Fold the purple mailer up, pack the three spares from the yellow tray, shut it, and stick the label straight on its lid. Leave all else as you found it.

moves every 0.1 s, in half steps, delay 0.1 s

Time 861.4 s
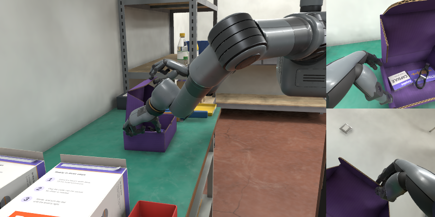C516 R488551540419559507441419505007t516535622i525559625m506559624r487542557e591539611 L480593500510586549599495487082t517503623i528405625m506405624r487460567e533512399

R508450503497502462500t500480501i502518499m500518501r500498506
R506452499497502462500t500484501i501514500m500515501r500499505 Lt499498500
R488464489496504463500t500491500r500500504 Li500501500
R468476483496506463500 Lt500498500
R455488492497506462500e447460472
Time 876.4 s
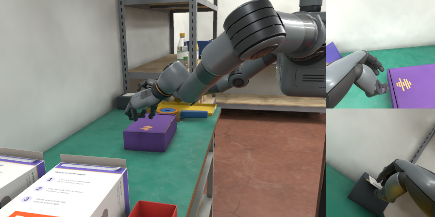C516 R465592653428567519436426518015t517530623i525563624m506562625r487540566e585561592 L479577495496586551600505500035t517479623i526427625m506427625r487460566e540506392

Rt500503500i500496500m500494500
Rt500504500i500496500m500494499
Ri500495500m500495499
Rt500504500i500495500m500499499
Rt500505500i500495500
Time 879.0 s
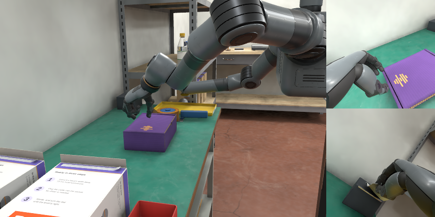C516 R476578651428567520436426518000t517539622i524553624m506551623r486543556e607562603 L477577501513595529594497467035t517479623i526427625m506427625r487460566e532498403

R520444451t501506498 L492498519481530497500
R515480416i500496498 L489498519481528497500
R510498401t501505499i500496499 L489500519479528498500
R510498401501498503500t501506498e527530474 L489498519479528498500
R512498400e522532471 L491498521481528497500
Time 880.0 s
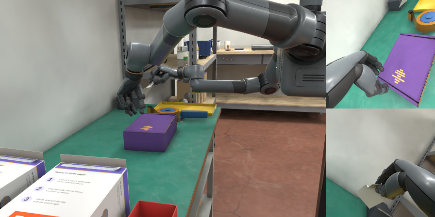C516 R484568609426564519438423516000t516539623i524552624m506551624r486543556e622572596 L472577509522596484566473430035t517479623i526427625m506427625r487460566e521491427

R513498401502498504500 L495500511488518499500
R513498401
R512498400501498503500e502526453
R512498400501498503500e499524454
R512498400501498503500e500524450 L500500500
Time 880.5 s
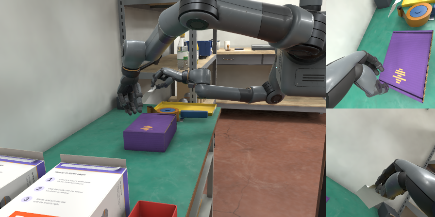C516 R487567582424562519440421515000t516539623i524552624m506551624r486543556e623580583 L471577512520594473556466424035t517479623i526427625m506427625r487460566e519492433

R512500402501498503500e498520448
R512498402501498506500e498518448
R513498401e496516449
R512498400501500503500e496514449
R512498400501498503500e491508456
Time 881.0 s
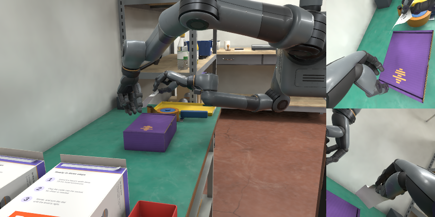C516 R490567555422559519443419514000t516539623i524552624m506551624r486543556e623586569 L471577512520594473556466425035t517479623i526427625m506427625r487460566e520493433

R512500402501498503500e483502482
R512500410501498503500t501506498i500496498m500498499e479500488
R506500444t501507498i500495498m500497499e486502488
R502500479t501508497
Rt501506498i500496499m500498499
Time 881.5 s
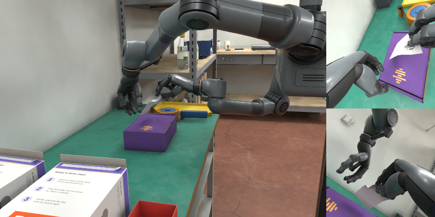C516 R493566532420557519444418513000t516539623i524552624m506551624r486543556e619587562 L471577511520594473556466425035t517479623i526427625m506427625r487460566e520492433

Rt501505499i500497499m500499500
hold
hold
hold
hold
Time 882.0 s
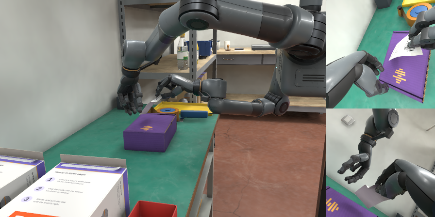C516 R493566531420557519444418513000t516539623i524552624m506551625r486543556e619587562 L471577512520594473556466425035t517479623i526427625m506427625r487460566e520492433

hold
R490510501511498498500
R481520499521496494500
R477524499525496495500 L500500500
R477524499522496496500
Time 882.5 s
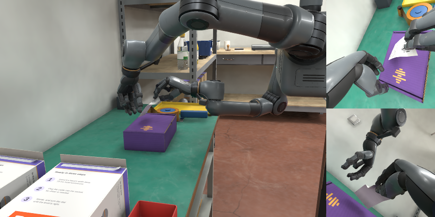C516 R490569532421557523442419504000t516539623i524552624m506551625r486543556e617587563 L471577512520594473556466425035t517479623i526427625m506427625r487460566e520492433

R487524498514496497500
R498524499 L503500502500502500500
R508522498501500503500 L511506517502510501500
R515520496501500506500 L520514535505520503500e496508514
R518522495501500506500 L522518543509524504500e493512517
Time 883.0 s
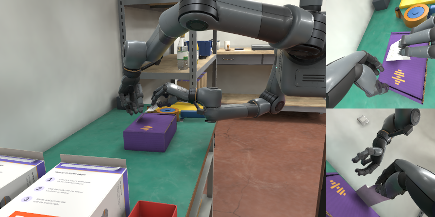C516 R489575531421555527442419496000t516539623i524552624m506551625r486543556e615586565 L472578514518595473553467421035t517479623i526427625m506427625r487460566e519493434

R517522497501500506500 L522520546509526504500e493516517
R516524498503500507500 L519522544508526506500e494518516
R514526497503500507500 L519522544508526506500e494518520
R514526497500498507500 L518526541509524504500
R511524498500498507500 L518526538509524504500
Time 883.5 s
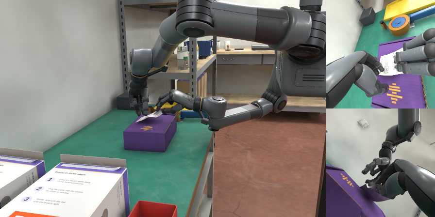C516 R493582530417549527448415494000t516539623i524552624m506551625r486543556e619585570 L478585527508597478531477408035t517479623i526427625m506427625r487460566e517498440

R507516497 L509516523505514503500
L502504508
L500500500
hold
hold
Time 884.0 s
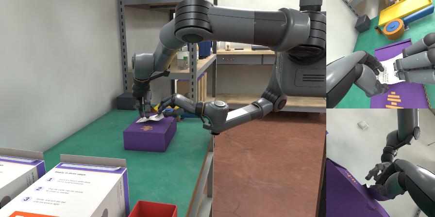C516 R494584530416548527449414494000t516539623i524552624m506551625r486543556e620585571 L479587530505598480525479405035t517479623i526427625m506427625r487460566e517500441

L500510500
L500518500
L500524500
L500522500
L500514500
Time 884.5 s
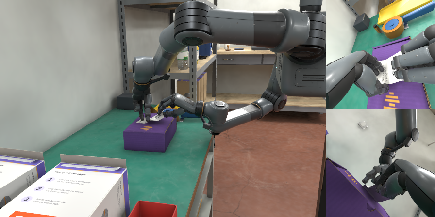C516 R494584530416548527449414494000t516539623i524552624m506551625r486543556e620585571 L479590531505598480525479405035t517479623i526428624m506428624r487460566e517502442

hold
Rt502506498i500496499m500497499r500500501
Li500498501
Rt501504499i500497499m500498499 Lm500498501
Rt500502500i500499500m500499500r500500499 Li500497501m500497501
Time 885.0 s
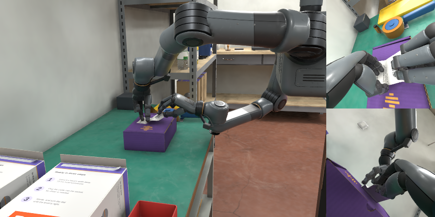C516 R494584530416548527449414494000t517539623i524552624m506551625r486543557e620585571 L479591531505598481525480405034t517479623i526429624m506429624r487460566e517503442

Rt499500500i500501500m500501500r500500499
R499500502t500499500i500502500m500502500 Li500496501
Rt500498500i500503500m500503500 Lm500497501
Rt500497500i500503500m500503500
Rt500493500i501506500m500507500r500499502 Li500496501m500497501
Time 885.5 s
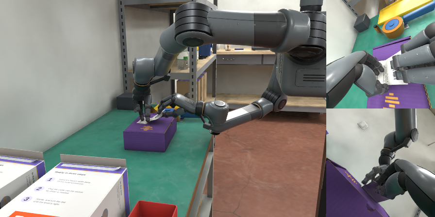C516 R494584530416548527449414494000t517537624i524554624m506553625r486543556e620585571 L479591531505598481525480405034t517479623i526429625m506428624r487460566e517503442

Rt500491500i501507500m500509500r500499505
Rt500491499r500499505 Li500495500
Rm500504500r500499505
R502502501t499496500r500499505
R510502499r500499505 Lm500496501
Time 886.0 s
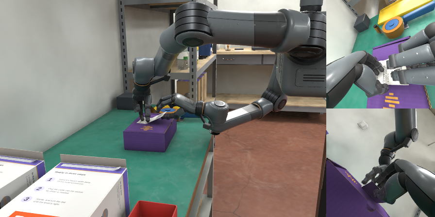C516 R494584530416548527449414494018t518527623i525561624m506562625r487541562e620585571 L479591531505598481525480405035t517479623i526428624m506428624r487460566e517503442

R519504496t498499500 Li500495501
R529506493t499501500
R538506489t499503500
R547506488
R547502491499500497500t500504500 Lm500498501
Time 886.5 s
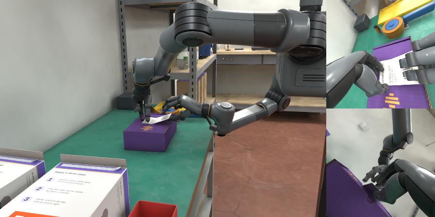C516 R501585528416547527449414494019t516526624i525562624m506562625r487541566e624585571 L479591531505598481525480405036t517479623i526427624m506426625r487460566e517503442

R535494509493500488500
R516486530487500477500t500503499
R503486543483498472500t500502500 Li500497501m500499501
R497488544481498471500
R492492545483498472500t500501500 Lm500500501
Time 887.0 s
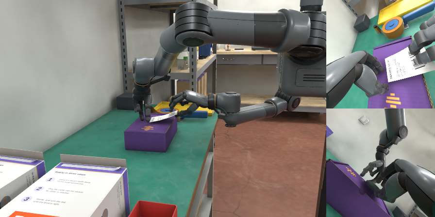C516 R507584534425563520436424501015t516530623i525562624m506562625r487541566e634585570 L480591531505598481525480405037t517479623i526427625m506426625r487460566e517503442

R483496544483498472500
R474500543483500472500 Li500498500
R468504537484500473500t500499500 L498508496
R469506532491498482500 L494502498
R471508529 L488496499m500501500
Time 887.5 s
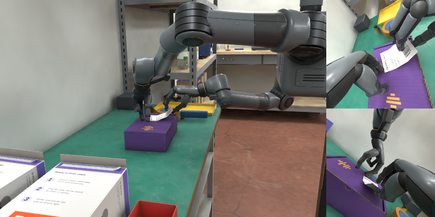C516 R502584544443582508419443510015t516531623i525562624m506562625r487541566e629584574 L479591531505598481525480405036t517479623i526426625m506427625r487460566e517503442

R482516517 L486500503498500499500
R494522506t501499500 L489508502i500501500
R502528501 L496508499i500502500
R501528498 L502508497
R497522498 L508506496
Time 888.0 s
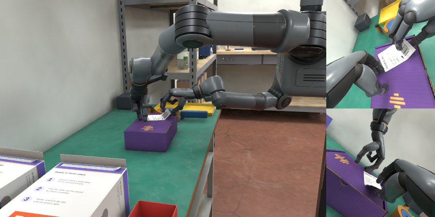C516 R500588548444583507418444510016t516530623i525562624m506562625r487541566e627584575 L477590531505598480525480405036t517479623i526426625m506428625r487460566e516504443

R494514498498500499500t502500501 L515504496
L531506494i500503499e503484488
L548506493i500505499e503478488
L559506494
Rt504500501 L564506497i500503500
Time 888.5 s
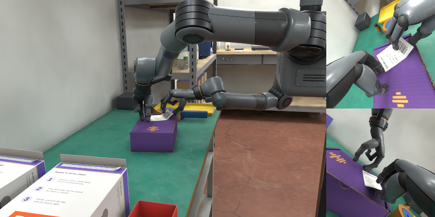C516 R500588547444583507418444510016t514529623i525562624m506562625r487541566e628584575 L481590529504598480528480406034t517479623i526430624m506428625r487460566e517501441

L550504493i500499500
Rt502496502 L546502492
R497510498t501495502 L541502489i500498500m500499500
Rt501494502 L537502491
Rt501493502 L522504496
